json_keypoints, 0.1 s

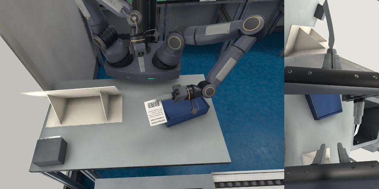R 281 27 261, 51 17 -84, 82 21 53, 29. L 420 112 213, 28 -96 -5, 33 5 94, 0. Base. Camera 889 111 891, -58 -9 -81, -10 99 -4
{"right": {"points": [219.8, 7.0, 362.8, 260.9, 21.7, 248.4, 301.0, 32.0, 274.6]}, "left": {"points": [386.2, 226.5, 219.4, 423.5, 112.0, 222.9, 416.9, 111.1, 203.9]}, "base": [0.0, 0.0, 0.000]}

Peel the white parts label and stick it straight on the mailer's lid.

{"right": {"points": [202.6, 62.0, 341.0, 259.4, 86.5, 235.3, 294.0, 98.1, 268.0]}, "left": {"points": [344.6, 270.4, 207.3, 387.8, 158.2, 215.7, 378.6, 155.4, 194.8]}}
